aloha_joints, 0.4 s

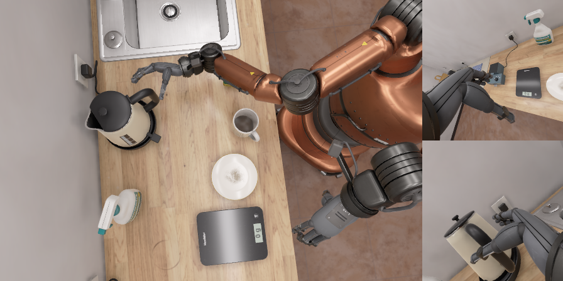R joints 14 94 -85 78 17 -64 151, 559 -624 169, 100 10 0, 10 -100 0, 81, tips 13 -11 103, 18 88 105, 3 90 106, -10 90 102. L joints -37 47 2 55 -43 63 46, 580 -105 431, 0 0 -100, -100 0 0, 81, tips 13 10 103, 18 -89 104, 3 -89 105, -11 -90 102. Torso joints 271. Camera 667 -303 1086, -11 -8 -99, -63 78 1
[-0.643, 0.827, 0.033, 0.962, -0.747, 1.096, 0.809, 1.00, 0.013, 0.010, 0.103, 0.018, -0.089, 0.104, 0.003, -0.089, 0.105, -0.011, -0.090, 0.102, 0.238, 1.638, -1.482, 1.354, 0.301, -1.109, 2.633, 1.00, 0.013, -0.011, 0.103, 0.018, 0.088, 0.105, 0.003, 0.090, 0.106, -0.010, 0.090, 0.102, 0.271]

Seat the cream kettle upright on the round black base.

[-0.642, 0.827, 0.033, 0.963, -0.747, 1.096, 0.809, 1.00, 0.013, 0.010, 0.103, 0.018, -0.089, 0.104, 0.003, -0.089, 0.105, -0.011, -0.090, 0.102, 0.181, 1.402, -1.431, 1.617, 0.068, -1.292, 2.633, 1.00, 0.013, -0.010, 0.103, 0.018, 0.089, 0.104, 0.003, 0.090, 0.106, -0.010, 0.091, 0.102, 0.271]
